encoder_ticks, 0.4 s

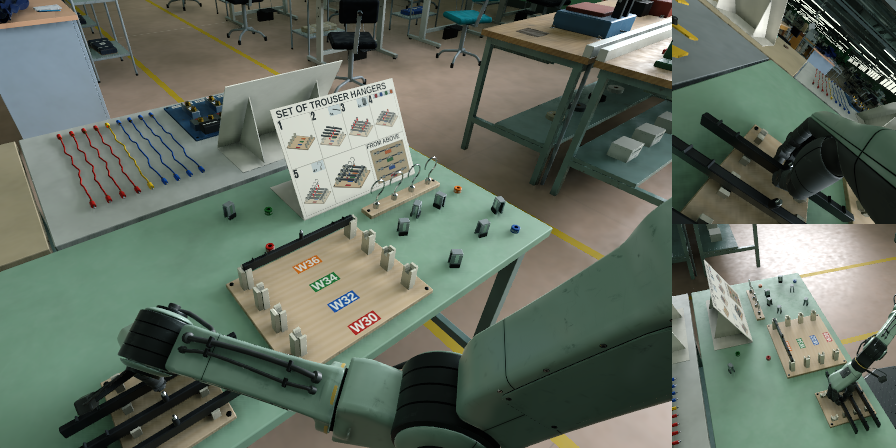R joints -73 20 73 -24 -64 42, 323 586 48, 0 0 -100, 81 59 0, 4, tips 20 43 148, 31 67 150, 9 67 150, -13 50 70. Torso joints 769. Base. Camera -66 297 709, 77 -3 -63, -2 -100 2
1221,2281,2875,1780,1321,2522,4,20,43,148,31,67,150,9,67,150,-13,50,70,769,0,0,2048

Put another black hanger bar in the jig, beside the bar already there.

1278,2247,3023,1828,1236,2420,0,23,68,139,28,53,145,7,54,144,-14,51,67,769,0,0,2048
